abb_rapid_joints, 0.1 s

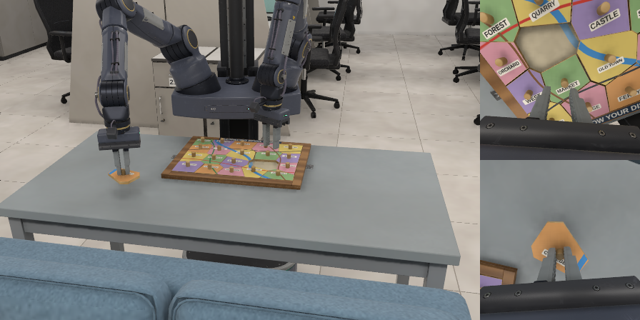R joints 16 54 7 73 -33 53 -2, 574 -307 845, 0 0 -100, 17 -98 0, 12. L joints -24 46 -15 122 -26 20 -5, 367 119 838, 0 0 -100, -69 -73 0, 29. Torso joints 548. Base. Camera 1870 70 1450, -91 -3 -41, -3 100 -2
T_ROB_R: MoveAbsJ [16.1,54.5,7.1,73.1,-32.6,52.6,-2.1], vmax, fine, tool0;
T_ROB_R: g_MoveTo 11.8;
T_ROB_L: MoveAbsJ [-24.4,45.9,-14.8,121.5,-26.1,20.3,-4.7], vmax, fine, tool0;
T_ROB_L: g_MoveTo 28.9;
Set_torso [548.0];
Set_base [0.0,0.0,0.0];

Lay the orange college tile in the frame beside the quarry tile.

T_ROB_R: MoveAbsJ [10.6,52.3,6.5,80.2,-33.4,50.5,3.0], vmax, fine, tool0;
T_ROB_R: g_MoveTo 8.9;
T_ROB_L: MoveAbsJ [-21.3,40.7,-14.7,123.3,-27.0,22.8,-8.1], vmax, fine, tool0;
Set_base [0.1,0.1,0.0];
